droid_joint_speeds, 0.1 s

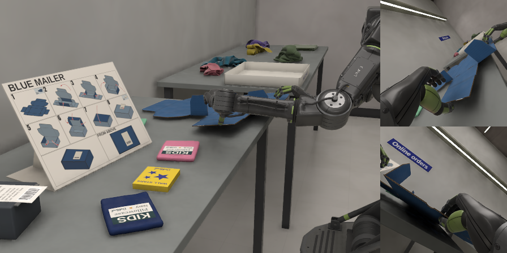R joints 5 28 -68 114 -89 -67 97, 394 -45 55, 90 8 -42, 42 2 91, 0, tips 16 44 122, 20 56 122, 3 56 119, -12 73 122, -27 75 109. L joints 29 48 -16 70 122 -70 -81, 531 304 89, 29 -55 -79, -34 71 -62, 58, tips 16 -10 125, 21 -83 126, 4 -83 125, -12 -83 122, -28 -85 109. Torso joints 374. Base. Camera 113 1606 466, 36 -89 -30, -93 -37 -1

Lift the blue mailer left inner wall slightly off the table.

[0.01, -0.01, 0.02, 0.08, 0.05, 0.02, -0.10, 1.00, 0.000, 0.000, 0.000, 0.000, 0.000, 0.000, 0.000, 0.000, 0.000, 0.000, 0.000, 0.000, 0.000, 0.000, 0.000, -0.30, -0.05, -0.01, 0.00, 0.09, 0.12, -0.31, 0.40, 0.000, 0.000, 0.000, 0.000, 0.000, 0.000, 0.000, 0.000, 0.000, 0.000, 0.000, 0.000, 0.000, 0.000, 0.000, -0.004, 0.000, 0.000, 0.00]
